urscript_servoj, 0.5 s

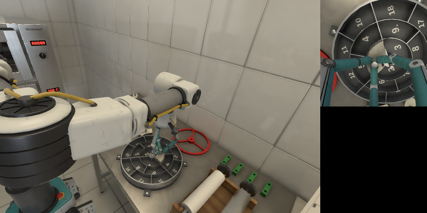R joints 73 94 -78 92 -89 84 58, 388 -570 60, 0 1 -100, -50 87 1, 9, tips 0 -9 198, 9 7 199, -10 6 199. Torso joints 368. Base. Camera 6 -819 543, 70 50 -51, 61 -79 7
servoj([1.2769, 1.6473, -1.3534, 1.6115, -1.5460, 1.4658, 1.0143])
rq_move(242)
set_thumb([0.000, -0.009, 0.198])
set_index([0.009, 0.007, 0.199])
set_middle([-0.010, 0.006, 0.199])
set_torso([0.368])
set_base([0.000, 0.000, 0.0000])

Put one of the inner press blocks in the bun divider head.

servoj([1.2662, 1.6456, -1.3622, 1.6092, -1.5461, 1.4463, 1.0132])
rq_move(255)
set_thumb([0.000, -0.006, 0.198])
set_index([0.004, 0.004, 0.198])
set_middle([-0.005, 0.005, 0.198])
